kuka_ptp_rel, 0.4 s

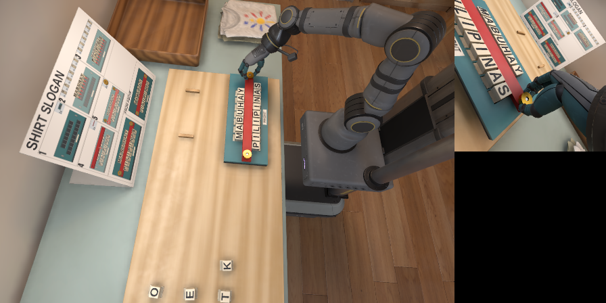R joints 9 3 -30 118 46 49 -88, 412 -154 59, -1 1 -100, 93 36 0, 21, tips 12 22 104, 20 55 105, 6 56 106. Torso joints 357. Base. Camera 498 425 739, -4 -38 -93, -100 -7 7

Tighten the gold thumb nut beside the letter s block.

PTP_REL {A1 4.07, A2 -7.68, A3 13.50, A4 7.84, A5 -32.59, A6 -19.32, A7 59.52}
GRIP(6.1)
SET_middle({middle_x -0.3, middle_y -1.0, middle_z -0.4})
